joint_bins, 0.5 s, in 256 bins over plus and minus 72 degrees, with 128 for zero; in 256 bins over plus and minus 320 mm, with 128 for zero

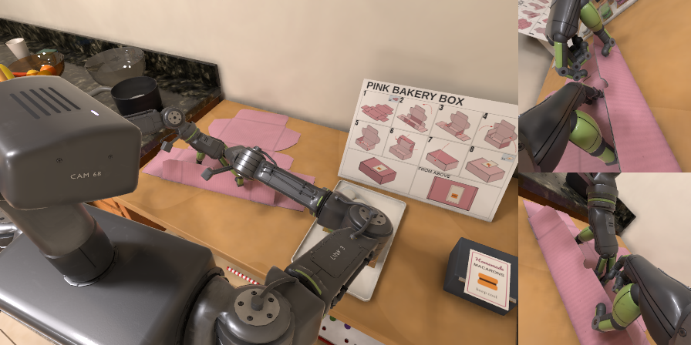R joints 70 23 -79 104 38 -57 46, 504 71 57, 19 18 -96, 73 63 26, 29, tips 16 17 107, 16 78 107, 6 44 74, -10 40 66, -21 39 60. L joints 78 44 -86 81 111 -58 -53, 530 160 14, 3 -1 -100, -18 98 -2, 96, tips 15 12 122, 21 -106 124, 4 -111 124, -13 -107 122, -28 -104 102. Torso joints 388. Base. Camera -79 -309 714, 64 33 -69, 40 -92 -7

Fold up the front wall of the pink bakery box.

128 132 128 138 125 124 134 77 128 128 128 128 128 128 128 128 128 128 128 128 128 128 128 128 128 128 128 128 128 128 239 128 128 128 128 128 128 128 130 128 128 128 128 128 128 128 128 128 128 128
